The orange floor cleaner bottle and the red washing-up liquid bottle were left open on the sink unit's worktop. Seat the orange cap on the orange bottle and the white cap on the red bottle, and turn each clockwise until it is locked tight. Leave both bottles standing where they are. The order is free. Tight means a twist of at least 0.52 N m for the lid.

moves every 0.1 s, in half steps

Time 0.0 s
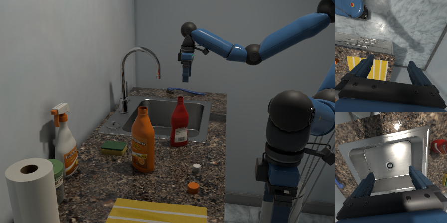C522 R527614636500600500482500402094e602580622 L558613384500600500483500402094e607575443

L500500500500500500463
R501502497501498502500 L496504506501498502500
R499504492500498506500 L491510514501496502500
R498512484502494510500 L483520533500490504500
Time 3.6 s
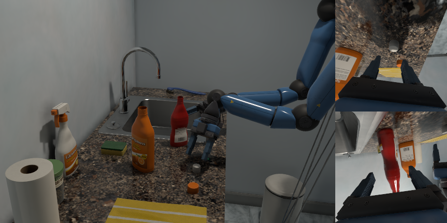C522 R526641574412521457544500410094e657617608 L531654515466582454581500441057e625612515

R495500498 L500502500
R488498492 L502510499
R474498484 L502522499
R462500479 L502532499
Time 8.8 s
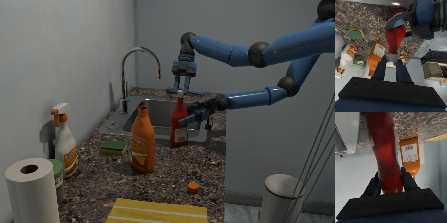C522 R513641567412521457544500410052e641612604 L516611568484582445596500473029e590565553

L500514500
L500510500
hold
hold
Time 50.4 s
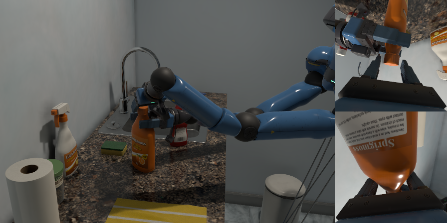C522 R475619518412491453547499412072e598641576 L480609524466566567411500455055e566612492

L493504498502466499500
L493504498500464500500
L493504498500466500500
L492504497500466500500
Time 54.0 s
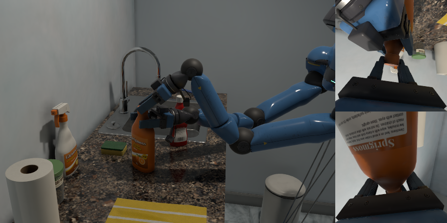C522 R475619518412491453547499412072e598641576 L479609522425565508489500401038e571635512

L494504502500536500500
L494504502500536500500
L497504503500536500500
L497504503500536500500
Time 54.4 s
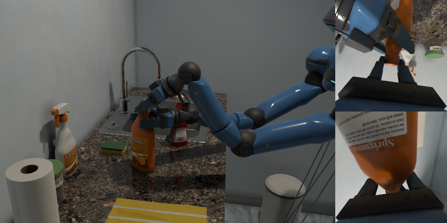C522 R475619518412491453547499412072e598641576 L479610523430565529462500408038e570634505

L497504503500536500500
L497504503500536500500
L496504501500536500500
L497504503500536500500
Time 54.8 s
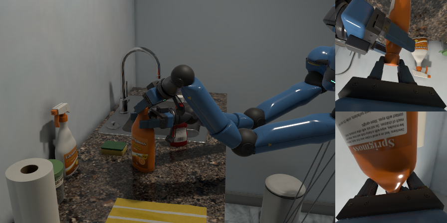C522 R475619518412491453547499412071e598641576 L480610523442565549436500423038e569630499

L497504503500536500500
L497504503500538500500
L497504503500540500500
L499504503500540500500
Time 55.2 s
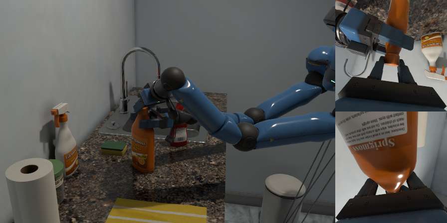C522 R474619518411491455545500411071e598640576 L480610524456565562418500442038e567622494

L498504501500538500500
L500504500500532500500
L500504500500524500500
L498504501499516498500
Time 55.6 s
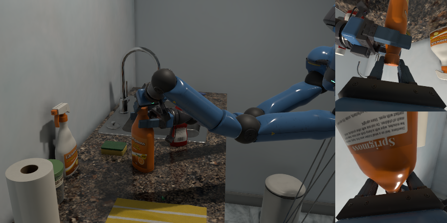C522 R474619518411491455545499411071e598640576 L480610524466565568410500456039e567614492

hold
L498504501498508501500
hold
L496504501500506500500
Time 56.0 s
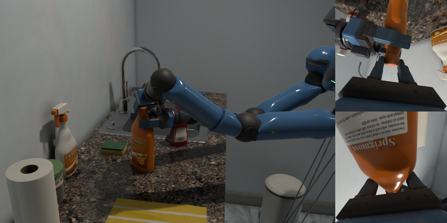C522 R474619518411491455545499411071e598640576 L480610524468565569409500458038e567612492

R500534496503494497524 L496504501500506500528
hold
hold
hold
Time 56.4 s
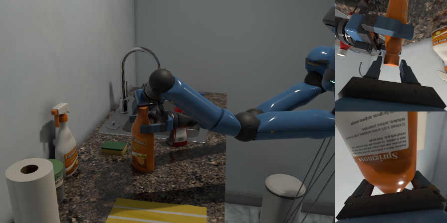C522 R474623518412493454546500411091e598641576 L480610524469565569409500459049e566612492

R502502499
hold
R510494503 L507494497
R515496505 L506494493
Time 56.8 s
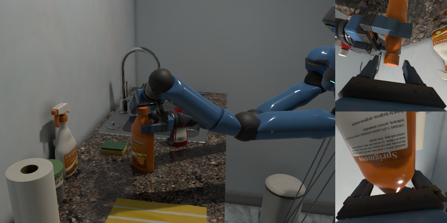C522 R475623518412493453547500412094e598642577 L480609524470565570408500460066e566611492

R528488511 L505492485500502500500
R549472515499502503500 L507484480502504499500
R567452517498504505500 L510480481503504501500
R574434514496504506500 L508484486501504502500
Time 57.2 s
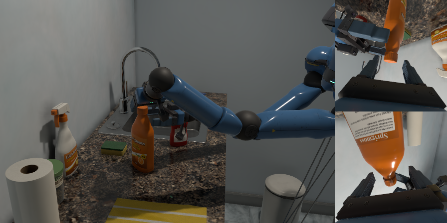C522 R486615521412490454546500411094e604653578 L481607520471564571407500463066e567609489

R575424511497504508500 L505488491501504502500
R573424510497504508500 L503490497503504501500
R572424508497504508500 L499494498502504499500
R576426507497506508500 L496496501502502499500
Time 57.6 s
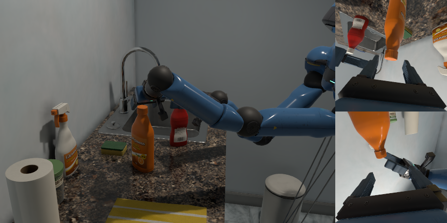C522 R503599524411484458543500410094e609660576 L482605519474563573406500466066e567605488

R582438511495506509500 L499498503503502501500
R588458517495506510500 L501498502
R585492520497506508500
R572538525498506505500 L501502497
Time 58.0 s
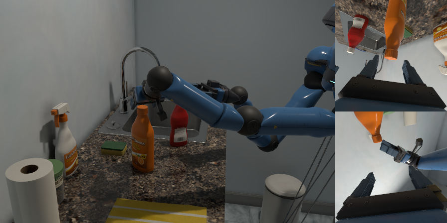C522 R521593528410478462539500408094e616667575 L482605519474562574406500466066e567604488

R551572527 L503504492500498500500
R531592524 L506502487500492500500
R496590517501498497500 L512496480500484500500
R455574507503494492500 L517490472497476499500
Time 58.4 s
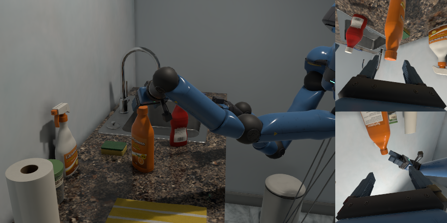C522 R524612532410479462539500408094e628680582 L484604515467563571409500458066e567611486

R424556498505492490500 L521484470497472499500
R408540491506492489500 L521482477499472498500
R407532487506492487500 L520484486499476498500
R411524488505492490500 L520484490497480497500
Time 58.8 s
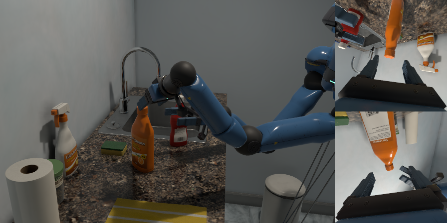C522 R505621530411489456545500410094e619674583 L488601511454564562420500441066e568620485

R429518489505492491500 L515486494497484497500
R454510492 L509490496499490498500
R475504497501498497500 L506496498500494500500
hold
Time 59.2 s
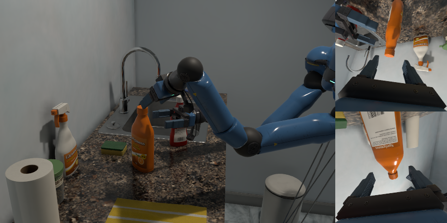C522 R495623529412492453547500412094e612667583 L490599510451565557424500435066e569622486

L502498499
R502500499
hold
hold
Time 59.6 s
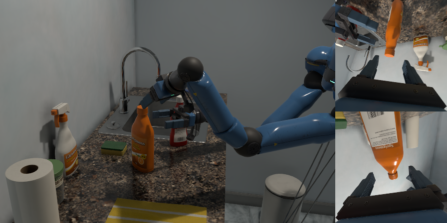C522 R495623529412492453547500412094e612667583 L490599510451565557424500435066e569622486

hold
L503496501
L505494502
hold
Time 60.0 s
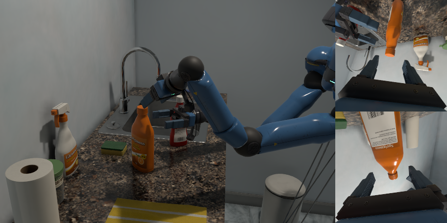C522 R495623529412492453547500412094e612667583 L490598510451565557424500435066e569622486

hold
hold
hold
hold
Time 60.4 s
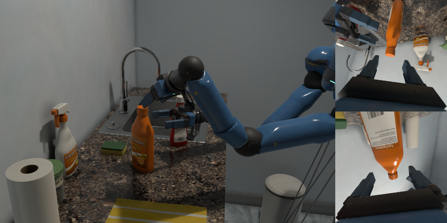C522 R495623529412492453547500412094e612667583 L490598510451565557424500435066e569622486

hold
hold
hold
hold
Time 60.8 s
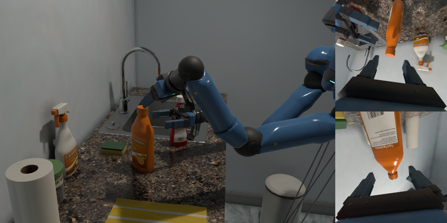C522 R495623529412492453547500412094e612667583 L490598510451565557424500435066e569622486

hold
hold
hold
hold
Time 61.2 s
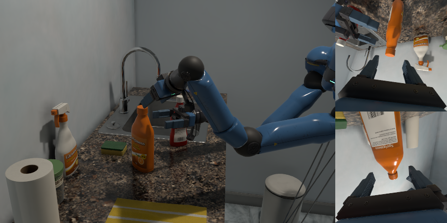C522 R495623529412492453547500412094e612667583 L490598510451565557424500435066e569622486

hold
hold
hold
hold
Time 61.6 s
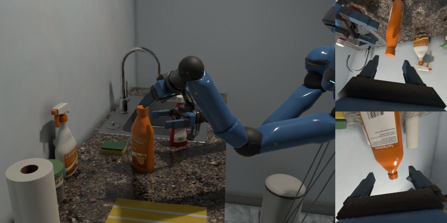C522 R495623529412492453547500412094e612667583 L490598510451565557424500435066e569622486

done
